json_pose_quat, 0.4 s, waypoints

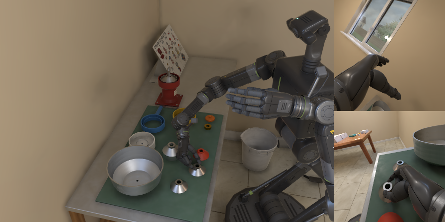R 469 42 39, -54 49 -68, 68 74 0, 15, tips 15 25 124, 16 67 126, 6 44 66, -10 42 59, -22 41 54. L 416 310 600, 66 -75 -10, -72 -59 -36, 96, tips 15 12 123, 21 -106 124, 4 -106 125, -13 -107 122, -28 -104 102. Base. Camera 718 999 1064, -10 -80 -59, -99 15 -3
{"right": {"position": [0.469, 0.042, 0.039], "rotation": [0.371, -0.334, -0.855, -0.145], "gripper": 0.015, "thumb": [0.015, 0.025, 0.124], "index": [0.016, 0.067, 0.126], "middle": [0.006, 0.044, 0.066], "ring": [-0.010, 0.042, 0.059], "little": [-0.022, 0.041, 0.054]}, "left": {"position": [0.416, 0.310, 0.600], "rotation": [0.158, 0.607, -0.426, 0.652], "gripper": 0.096, "thumb": [0.015, 0.012, 0.123], "index": [0.021, -0.106, 0.124], "middle": [0.004, -0.106, 0.125], "ring": [-0.013, -0.107, 0.122], "little": [-0.028, -0.104, 0.102]}, "base": [0.000, 0.000, 0.000]}

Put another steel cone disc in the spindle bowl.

{"right": {"position": [0.470, 0.035, 0.056], "gripper": 0.000, "thumb": [0.015, 0.029, 0.124], "index": [0.016, 0.064, 0.125], "ring": [-0.010, 0.042, 0.058], "little": [-0.022, 0.040, 0.054]}}
